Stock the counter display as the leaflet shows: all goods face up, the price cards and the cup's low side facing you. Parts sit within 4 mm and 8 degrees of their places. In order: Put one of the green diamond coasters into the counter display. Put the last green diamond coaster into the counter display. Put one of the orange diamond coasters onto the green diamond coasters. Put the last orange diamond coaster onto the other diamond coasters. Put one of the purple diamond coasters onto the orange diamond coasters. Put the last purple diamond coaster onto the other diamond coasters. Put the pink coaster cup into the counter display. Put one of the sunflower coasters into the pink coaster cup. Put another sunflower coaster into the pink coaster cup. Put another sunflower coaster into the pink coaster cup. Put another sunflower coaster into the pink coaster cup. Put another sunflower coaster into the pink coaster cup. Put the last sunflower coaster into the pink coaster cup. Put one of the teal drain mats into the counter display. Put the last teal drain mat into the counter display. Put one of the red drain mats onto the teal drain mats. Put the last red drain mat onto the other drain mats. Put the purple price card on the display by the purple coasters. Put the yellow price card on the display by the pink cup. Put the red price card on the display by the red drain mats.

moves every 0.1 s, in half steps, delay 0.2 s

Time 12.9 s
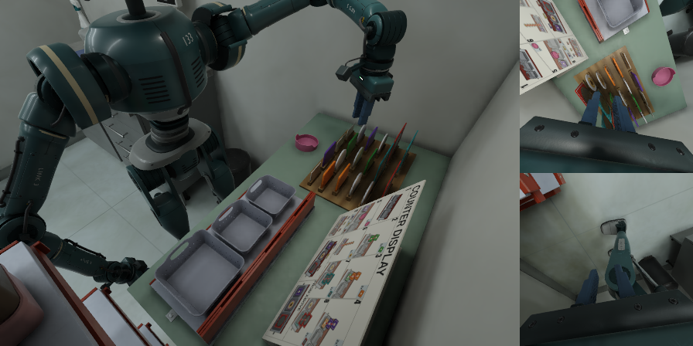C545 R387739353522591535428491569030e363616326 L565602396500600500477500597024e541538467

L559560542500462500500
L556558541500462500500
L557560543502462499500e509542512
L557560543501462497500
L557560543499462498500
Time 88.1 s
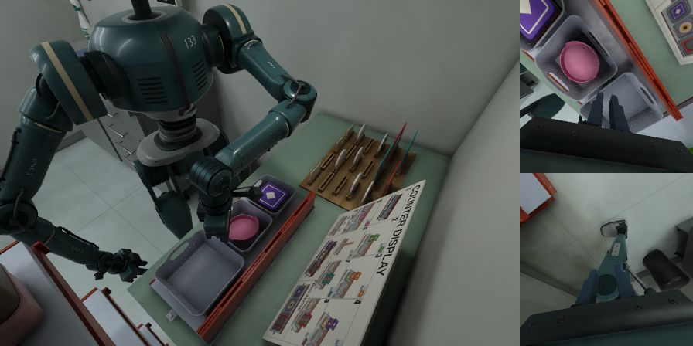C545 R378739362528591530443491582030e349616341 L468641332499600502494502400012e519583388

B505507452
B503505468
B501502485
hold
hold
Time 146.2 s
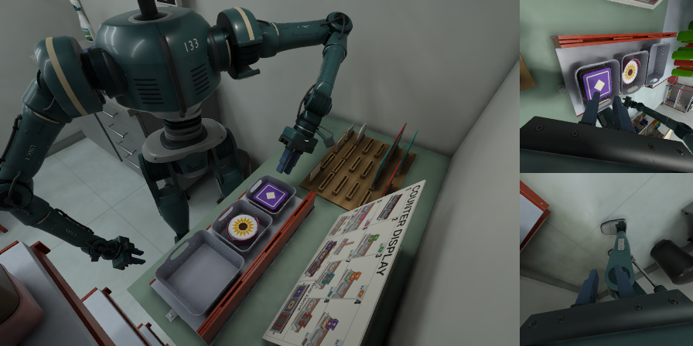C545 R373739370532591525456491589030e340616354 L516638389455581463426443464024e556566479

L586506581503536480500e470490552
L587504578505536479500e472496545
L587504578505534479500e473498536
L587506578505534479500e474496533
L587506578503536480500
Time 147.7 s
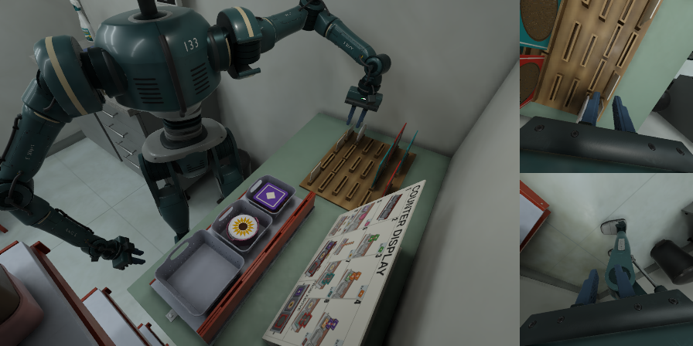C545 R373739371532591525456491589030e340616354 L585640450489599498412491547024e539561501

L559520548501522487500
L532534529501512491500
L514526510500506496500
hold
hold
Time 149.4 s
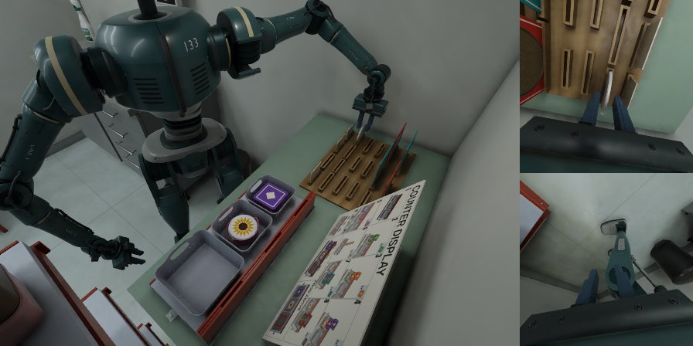C545 R373739370532591525456491589030e340616354 L598655461500600500421500562021e543563498

hold
hold
hold
L500496500
L500470500e491502510
L498438501e480498520
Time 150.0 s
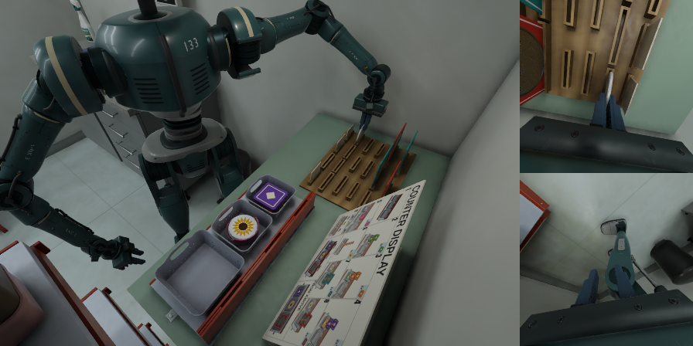C545 R373739370532591525456491589030e340616354 L598655461500600499421500562004e543563498

L496412500500498500500e473492525
L492400495501496502500e474488523
L471414475501490504500e482492515
L448436451500480506500e487496511
L429468435499474509500
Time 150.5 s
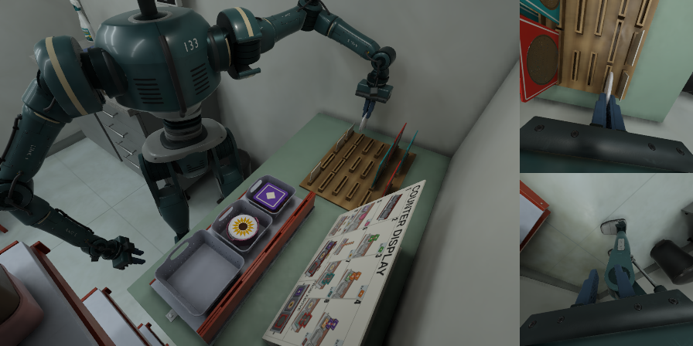C545 R373739371532591525456491589030e340616354 L597636460499600499420500560004e537561504

L419492428498470511500
L416504425498470511500
L415506423498470511500e513504489
L415506423498470511500e515508488
L416506425498468511500e518506485
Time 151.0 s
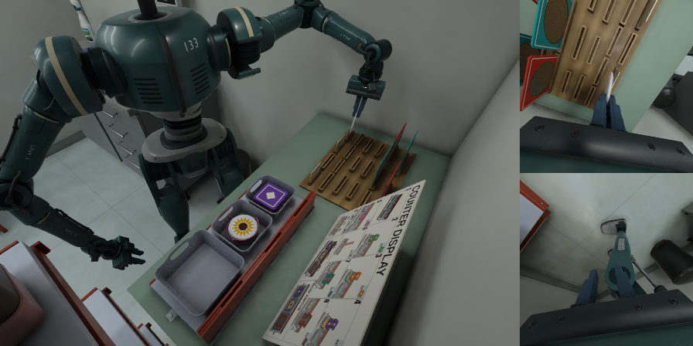C545 R373739370532591525456491589030e340616354 L577630442492600498408493539004e537560503

L416506425498468511500e524506478
L415504423497468514500
L415504423497468514500
L416506425497468516500
L415504423496470517500
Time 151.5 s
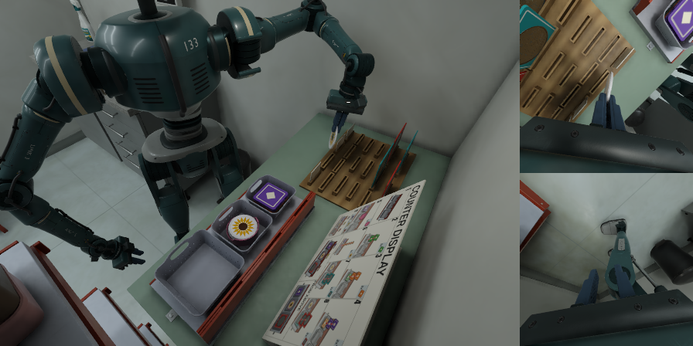C545 R373739370532591525456491589030e340616354 L554632422482598493402483511004e544562497

L415504423494470517500
L415504423494468517500
L417504422494468519500
L417504422494468519500
L417504420494468519500
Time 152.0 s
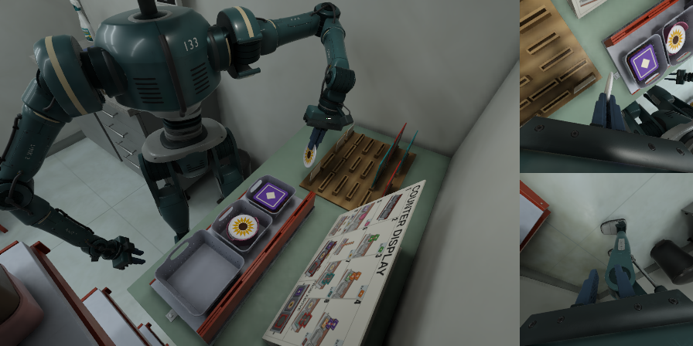C545 R373739370532591525456491589030e340616354 L531633402471594483406468484004e554564483

L417502420493468522500
L417502422491470522500
L420502423491470521500
L422502423491470521500e518522418
L421502421491468522500e514524411
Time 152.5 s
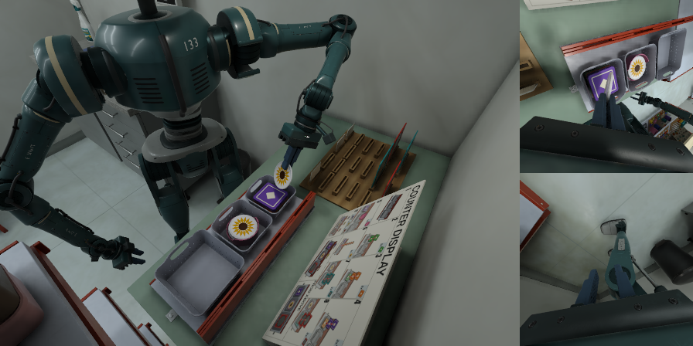C545 R373739370532591525456491589030e340616354 L509634381460586469422450462004e561570464

L422502423491468522500e507532410
L425502426491470522500e498538411
L430500428491472521500
L444500442493478515500
L461500459495482510500
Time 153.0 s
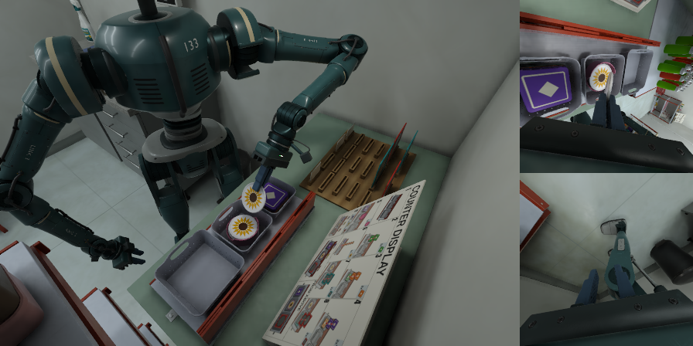C545 R373739370532591525456491589030e340616354 L488634362455575452446434448004e563578441

L483500477
hold
hold
hold
hold
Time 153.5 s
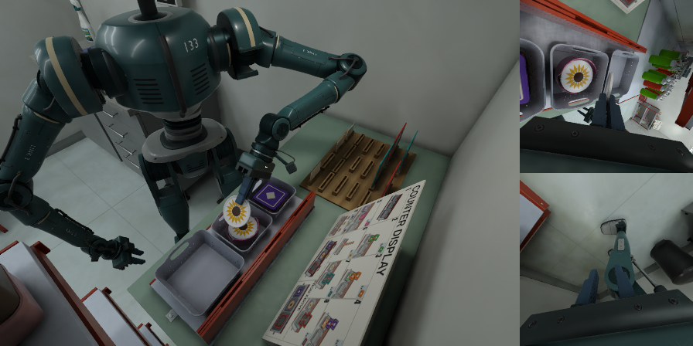C545 R373739370532591525456491589030e340616354 L481634354456571445456429444004e561584434

hold
L501502502
hold
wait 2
L502518499
L502538499501500502500
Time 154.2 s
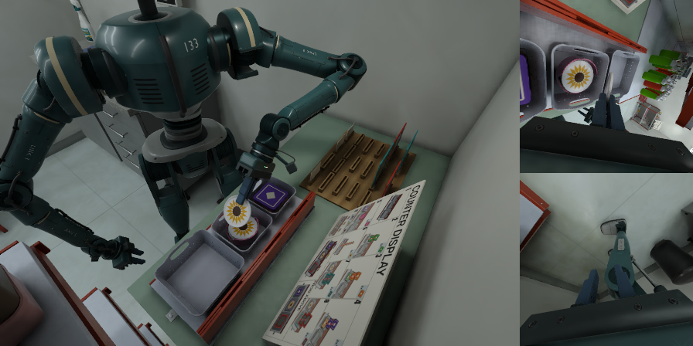C545 R373739370532591525456491589030e340616354 L481635354456571445456430444004e561584435

L502550499
L500550500e493520498
L500542500e495516498
L500534500501498502500e496514500
L500520500
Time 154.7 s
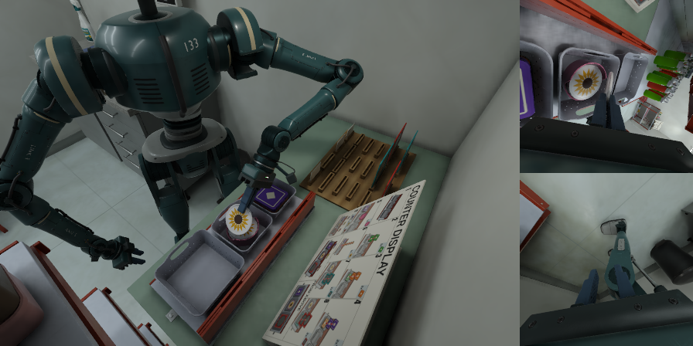C545 R373739370532591525456491589030e340616354 L481646354455571445457429444004e560589435

L502506499500500500500
L500500500
hold
L500500500500500500510
hold
hold
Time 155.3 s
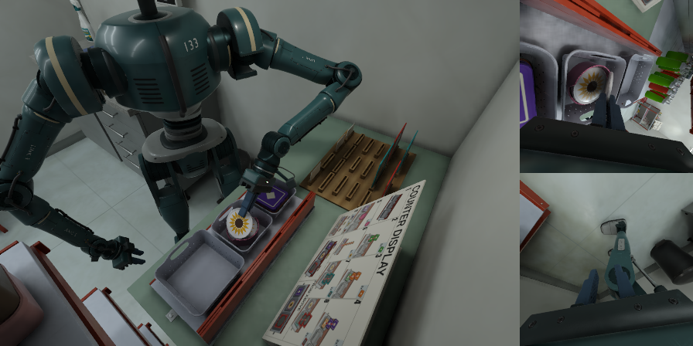C545 R373739370532591525456491589030e340616354 L481648354455570445457429444005e559590435

hold
L505498507
L526484535
L547466562
L542444555
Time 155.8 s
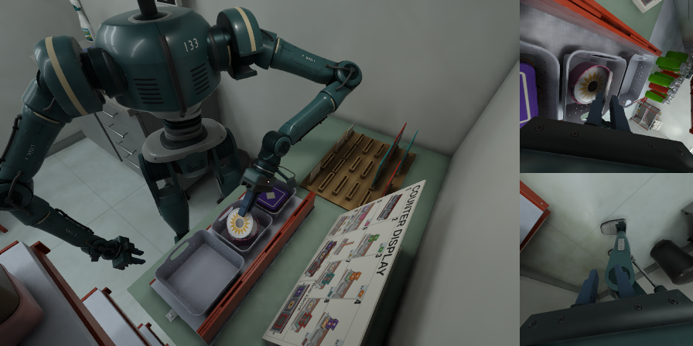C545 R373740370532591525456491589030e340616354 L483647357455570445457429444014e560588438

L524432529
L508452510
Le503484503
hold
hold
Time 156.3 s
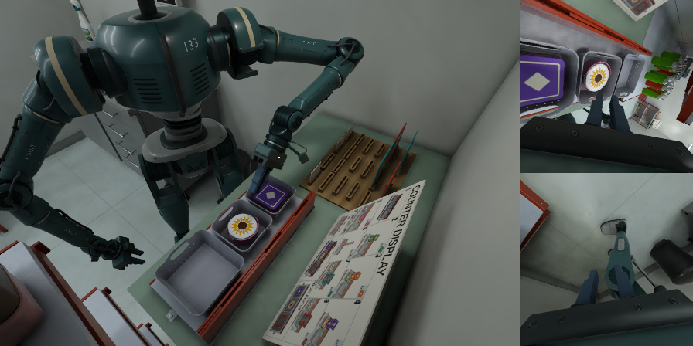C545 R373739370532591525456491589030e340616354 L490636365455570445457429444014e563578450

L523498511502510495510
L550498520502520489500
L570496527500528483500
L578496532501532480500
L581494534503534480500
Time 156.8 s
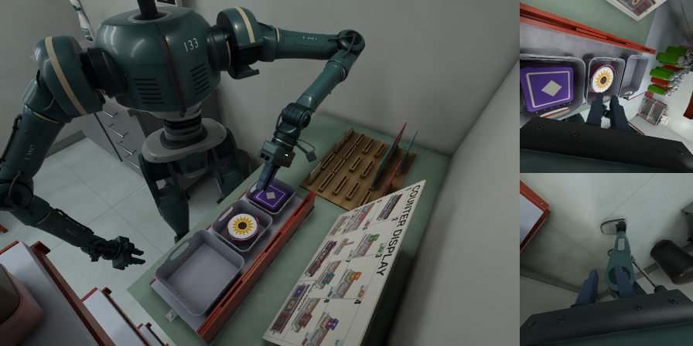C545 R373739370532591525456491589030e340616354 L499635368454574451446433449014e563572457

L581494534504534482500
L583496533502536482500
L585496534501536480500
L585496534503536480500
L585496534503534480500
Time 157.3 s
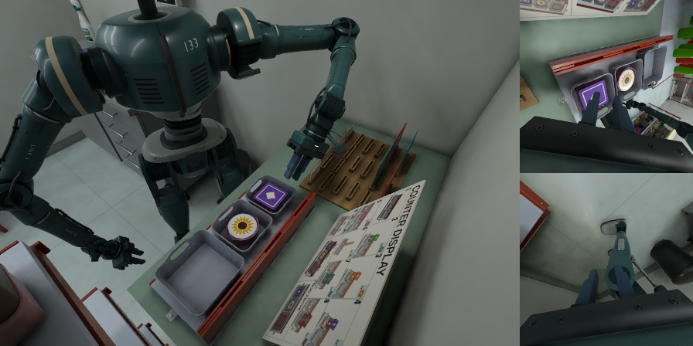C545 R373739370532591525456491589030e340616354 L521634377455583467422445469024e561568467

L585496534503534480500
L585496534502534478500
L587496531502534478500
L587496533503534480500
L587496533503534480500
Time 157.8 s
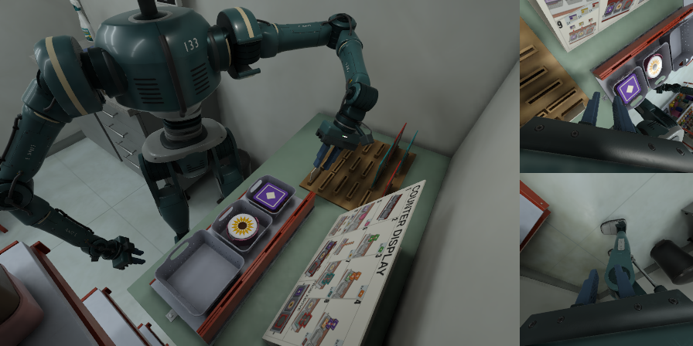C545 R373739370532591525456491589030e340616354 L544633386463591481408462495024e560567471

L587496533503534480500
L587494531503534480500
L587494531503534480500
L589494531501534480500
L589494531501534480500
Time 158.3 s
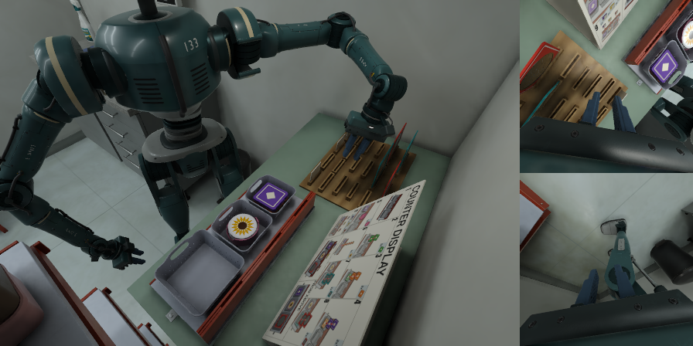C545 R373739370532591525456491589030e340616354 L567631395476597493405479525024e559566471

L589496531503534480500
L587494531503534480500
L584494530503532480500
L579500528503530480500
L556516519501522487500
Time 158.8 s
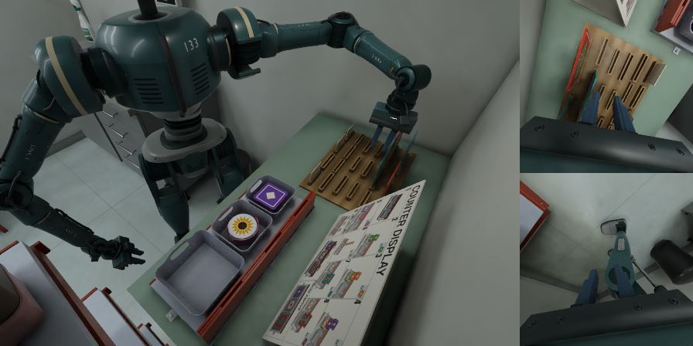C545 R373739370532591525456491589030e340616354 L590630403493600499415494552024e560566471

L531530510502512493500
L514524503500506496500
L504510500
hold
hold
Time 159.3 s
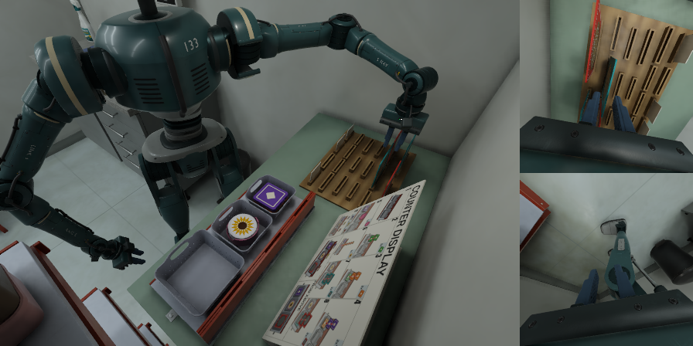C545 R373739370532591525456491589030e340616354 L599634406500600500422500562024e560567470

hold
hold
L498498501
hold
L500498500
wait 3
L500522500
L500544500
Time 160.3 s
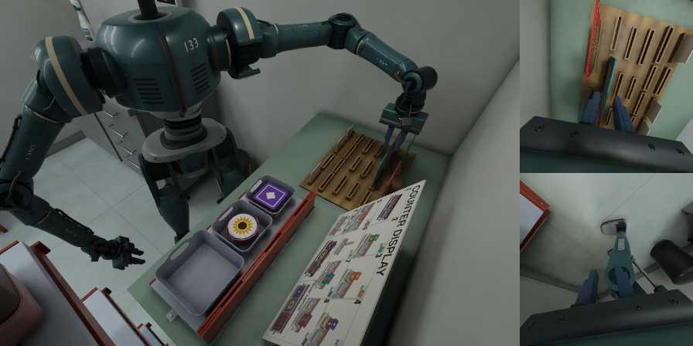C545 R373739370532591525456491589030e340616354 L599634406500600500422500562024e560567470

L502552499499500503500
L502542499
L500524500
hold
hold
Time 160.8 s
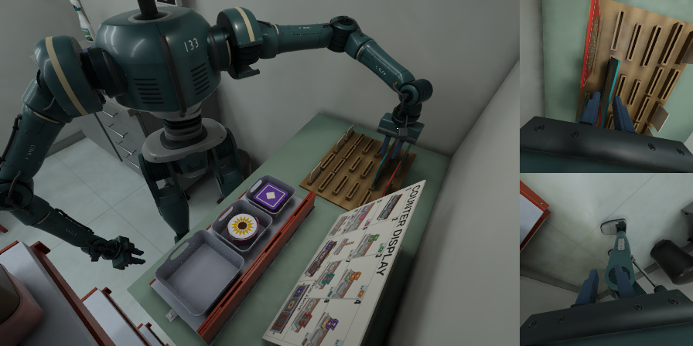C545 R373739370532591525456491589030e340616354 L599644406499600500422499562024e560569468

L500500500
L500500500500498500476
hold
L500500500500500500500
hold
hold
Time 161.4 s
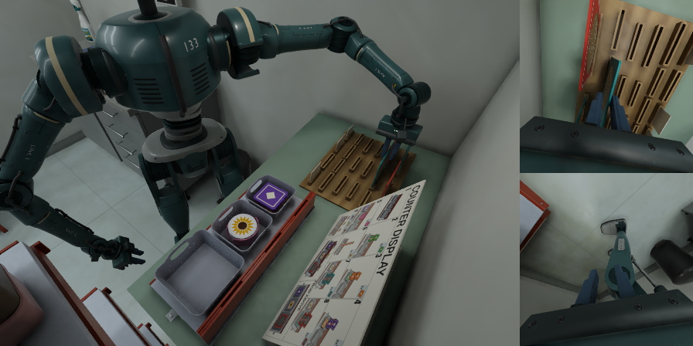C545 R373739370532591525456491589030e340616354 L599644406499600500421499561006e560569468

hold
L500494500
L497468499
L492440495500498500500
L468428482500490504500
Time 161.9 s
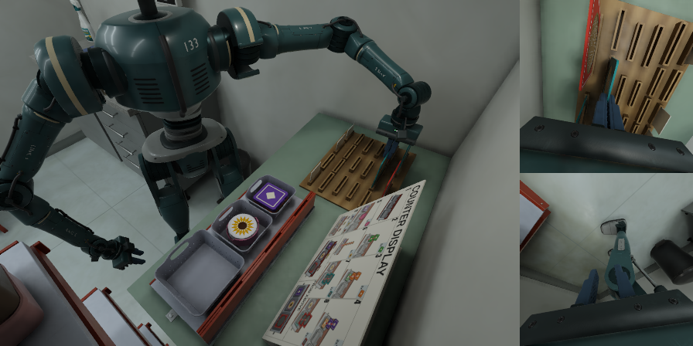C545 R373739370532591525456491589030e340616354 L599642406499600499421499562002e560568469

L438434466499482509500
L417458454500476511500
L405480446499472513500
L400494444499470513500
L399496442499470513500
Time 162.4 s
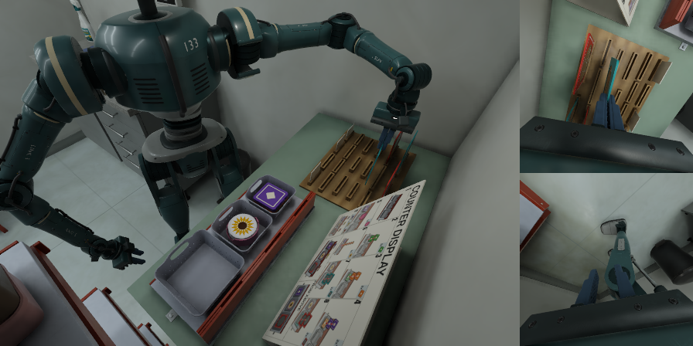C545 R373739370532591525456491589030e340616354 L582628397492600498412494547002e560567469

L399494442497470514500
L399494442497470514500
L400494444497468516500e509502467
L399494442497468516500e509500460
L399492442497470514500
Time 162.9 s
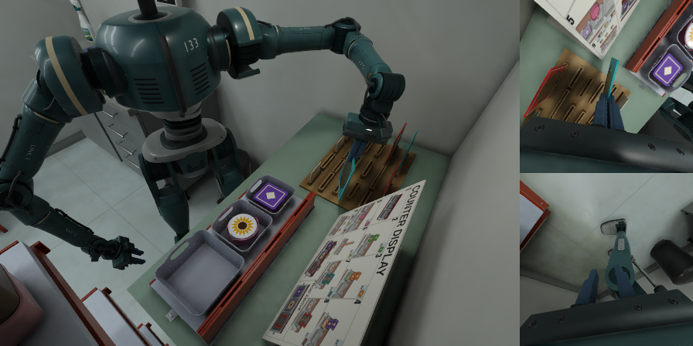C545 R373739370532591525456491589030e340616354 L555627381481598493404483521002e562568461

L399492442497470516500
L399492442496470517500
L399496442496470517500
L401494441496470517500
L400492439496470518500
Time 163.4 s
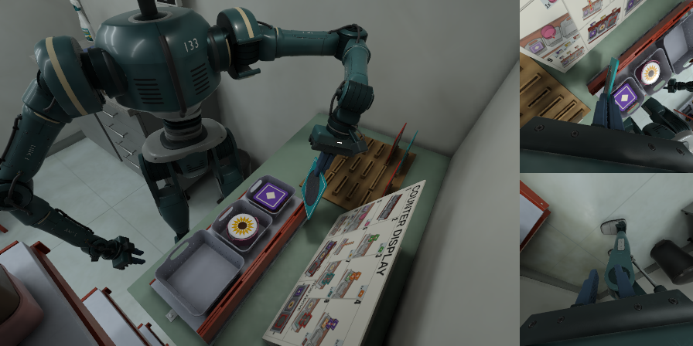C545 R373739370532591525456491589030e340616354 L528625366471594484405470495002e564570449

L398492440496468518500e498506437
L398492440494468519500
L401490441494470519500
L401490441495470521500
L403492440493470522500
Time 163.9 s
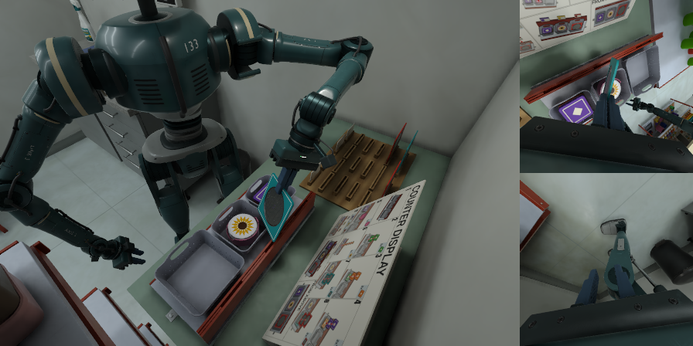C545 R373739371532591525456491589030e340616354 L501623351462588472416454471002e563573431

L403492440493468520500
L403490440493468520500
L402492439495470521500
L402496439495470521500
L407504441493470520500e447534428
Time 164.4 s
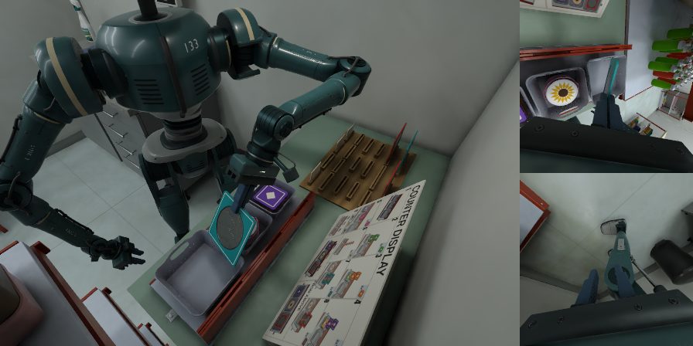C545 R373739370532591525456491589030e340616354 L475621335456579456437439453002e555580411

L423532450493474515500e450544446
L443558462496480512500e453558466
L469566480498488507500e468554489
L490556491499494503500e484538502
L501532497e496518506
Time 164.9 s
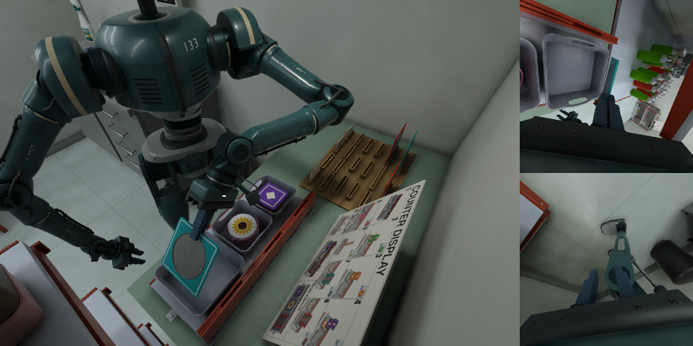C545 R373739370532591525456491589030e340616354 L456630324456571445456430444002e543592398

hold
hold
hold
hold
L502520499
L502540499
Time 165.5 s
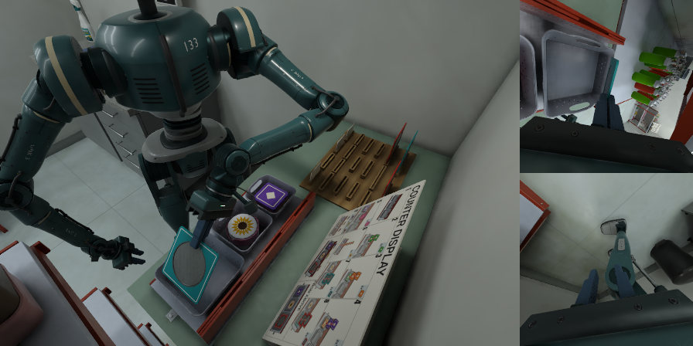C545 R373739370532591525456491589030e340616354 L456634323457571444456429444002e542594399

L501552502
L503550501
L500544500e495516504
L500536500
L502520499
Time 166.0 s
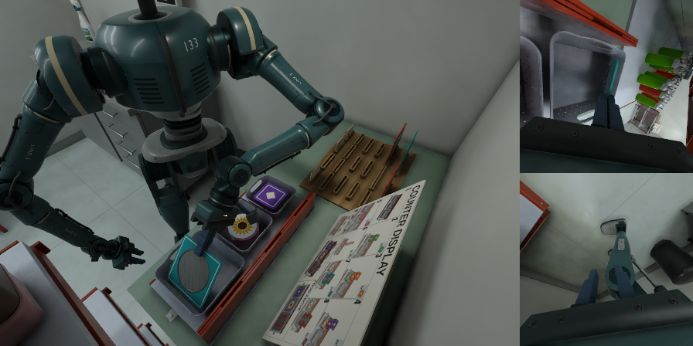C545 R373739371532591525456491589030e340616354 L457645323456571444456429444002e540600401

hold
L503502501502500499500
hold
hold
L500502500502500499510
hold
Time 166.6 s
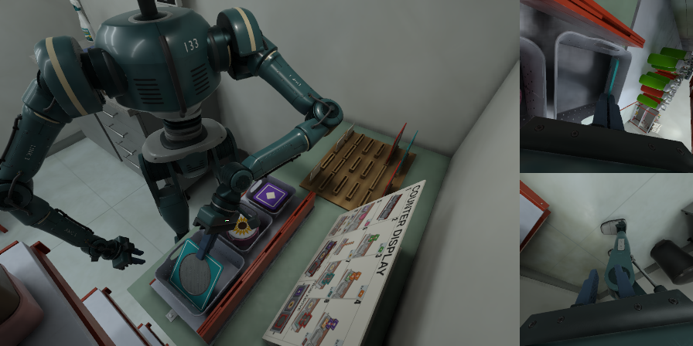C545 R373739370532591525456491589030e340616354 L457648323456570444457429445002e540601401

hold
hold
L501500504
L513510517
L524522529
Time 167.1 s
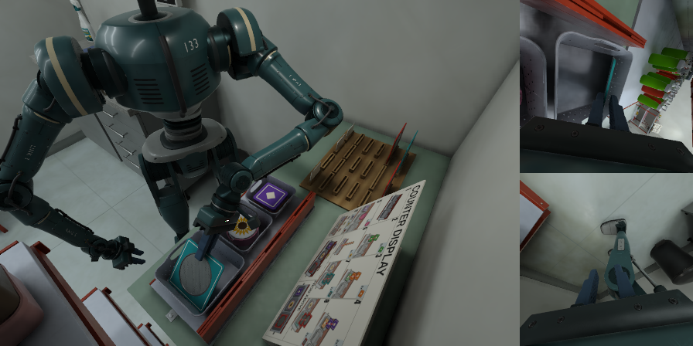C545 R373739370532591525456491589030e340616354 L457648324456571445457429444012e540600401

L529530538
L529522538
L521480528e524484523
L515436516e526460505
L510412509e525450497
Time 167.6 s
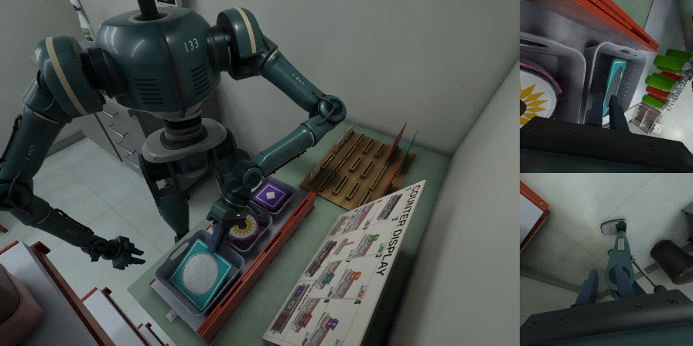C545 R373739370532591525456491589030e340616354 L463651332456571445457429444012e546601410

L508418510
L505448507
L503482503
hold
hold
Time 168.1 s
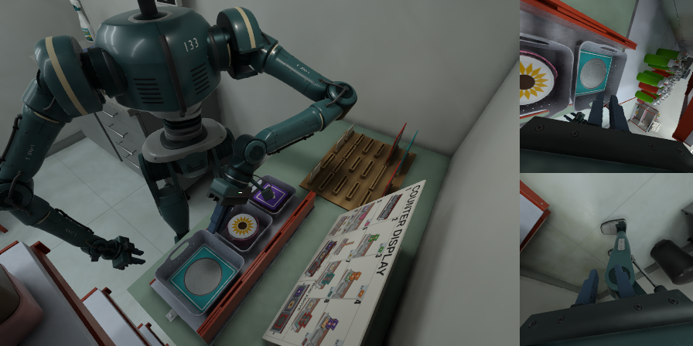C545 R373739370532591525456491589030e340616354 L466635334456571445457430444012e550593410

hold
hold
L497500499
L497502499
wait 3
L527498515500506496512
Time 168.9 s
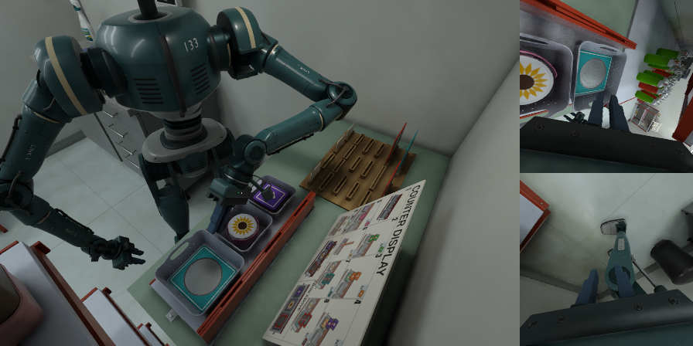C545 R373739370532591525456491589030e340616354 L465636334456571445457429444012e550593410

L558498534501516491500
L582496548501522487500e548442565
L593498555503526484500e545438573
L598496555503528484500e539442581
L598498557503528484500e530452585
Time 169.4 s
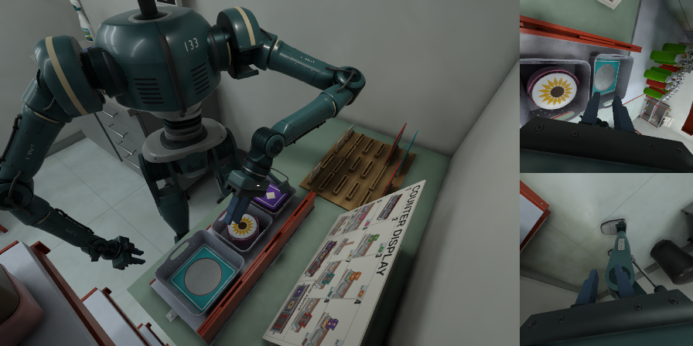C545 R373739370532591525456491589030e340616354 L481635343455575452443434451024e559583423

L599496559503528484500
L599498559503528484500
L600498556503528484500
L603498557504528483500
L601498558504528483500
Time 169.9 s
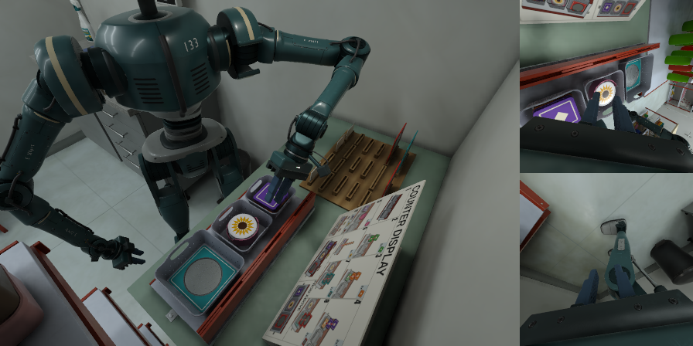C545 R373739370532591525456491589030e340616354 L507634358456582464424445467024e564573445

L600498556503528484500
L600498556503528484500
L603496557503528484500
L603496557503528484500
L602498556503528484500
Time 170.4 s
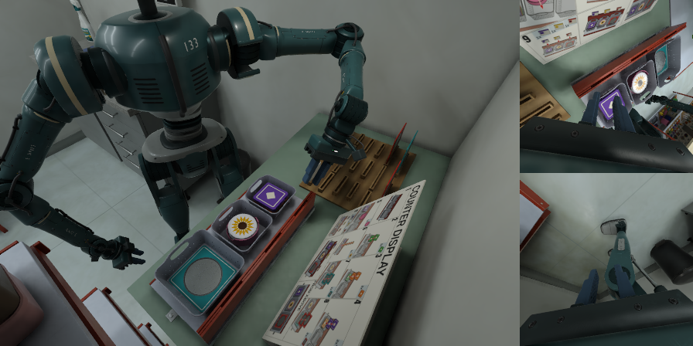C545 R373739370532591525456491589030e340616354 L534633373461589476411457487024e562570461

L602498556503528484500
L603498557504528483500
L603496557504526483500
L602496556503526484500
L602498556503528484500
